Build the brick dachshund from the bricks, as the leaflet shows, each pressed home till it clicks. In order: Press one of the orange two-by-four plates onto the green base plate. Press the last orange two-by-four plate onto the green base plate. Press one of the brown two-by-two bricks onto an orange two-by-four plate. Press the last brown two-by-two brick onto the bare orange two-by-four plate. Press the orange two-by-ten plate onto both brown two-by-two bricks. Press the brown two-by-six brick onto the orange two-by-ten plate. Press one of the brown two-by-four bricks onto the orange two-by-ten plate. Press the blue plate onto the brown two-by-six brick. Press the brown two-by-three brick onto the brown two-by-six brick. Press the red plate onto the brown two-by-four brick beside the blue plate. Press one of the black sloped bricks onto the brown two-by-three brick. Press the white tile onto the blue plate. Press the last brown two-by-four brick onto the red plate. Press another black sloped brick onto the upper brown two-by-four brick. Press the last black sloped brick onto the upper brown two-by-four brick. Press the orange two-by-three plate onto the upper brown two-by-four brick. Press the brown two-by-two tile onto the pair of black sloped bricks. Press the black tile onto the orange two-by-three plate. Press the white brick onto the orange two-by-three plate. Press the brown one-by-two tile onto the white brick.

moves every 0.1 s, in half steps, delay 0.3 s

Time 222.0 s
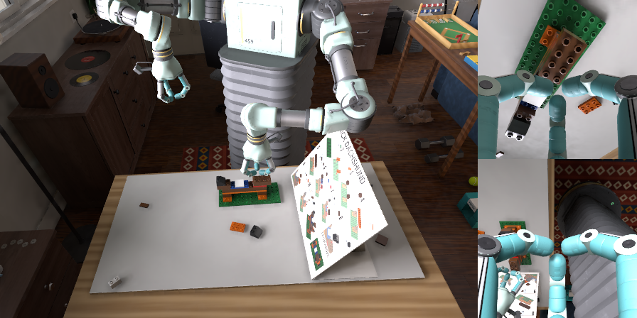C543 R437641478500600500546500589010t500487633i511507633m489506633e390579530 L506693437500600500589500454018t500518633i515491633m486492633e576630433

L499546366
L502548371498502501500
L502548386t500502501
L502546408t500500499
L501544430t500500499
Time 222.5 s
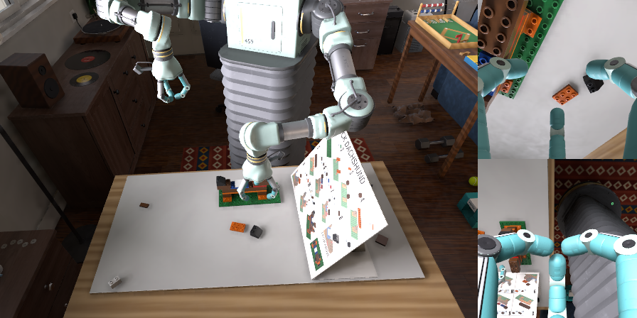C543 R437641478500600500546500589010t500487633i511507633m489506633e390579530 L505698413500600501589500454069t500542645i537479646m463478646e571629432

L501542456
L502538480t500500501
L502528495
hold
hold
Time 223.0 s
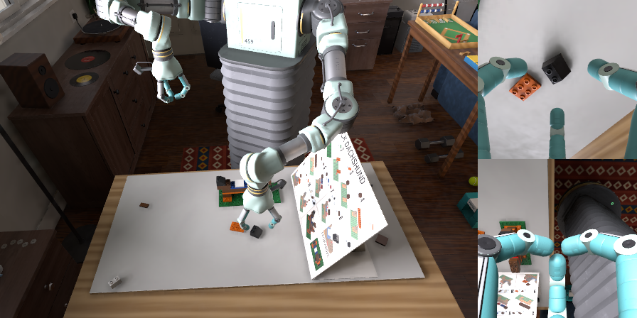C543 R437641478500600500546500589010t500487633i511507633m489506633e390579530 L505708396500600501588500453070t500543645i537479646m463478646e562632433

hold
L502514504
L502528504
L502538504
L501536502
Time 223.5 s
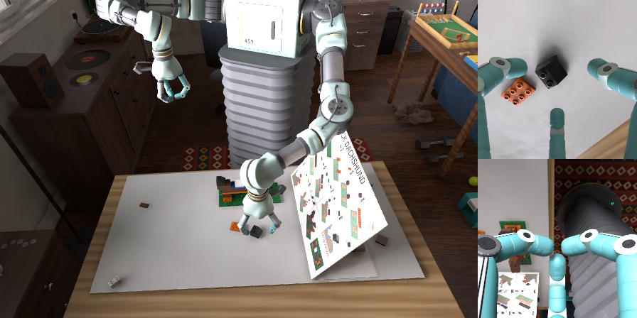C543 R437640478500600500546500589010t500487633i511507633m489506633e390579530 L505710396500600500588500453070t500543646i537479646m463478646e562633434

L501528502
L499520503
hold
hold
hold
